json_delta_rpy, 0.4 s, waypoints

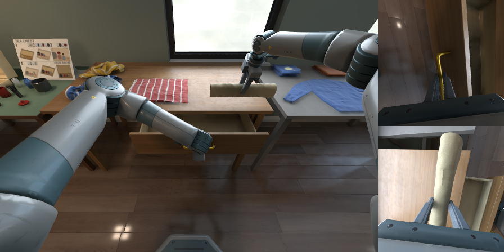R 844 -297 915, 31 0 -95, -95 0 -31, 47. L 584 -44 709, 52 -1 -86, 86 0 52, 12. Base. Head 0 45. Camera 141 -2 1329, 70 0 -71, 0 -100 0

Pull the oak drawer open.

{"right": {"position": {"x": -0.8, "y": 0.4, "z": 1.9}, "rotation": {"roll": -0.1, "pitch": -0.1, "yaw": 0.0}, "grip": 0.29}, "left": {"position": {"x": -40.8, "y": 0.2, "z": -0.8}, "rotation": {"roll": 0.5, "pitch": 1.1, "yaw": -0.5}, "grip": 0.00}, "head": {"pan": 0.0, "tilt": -0.1}}
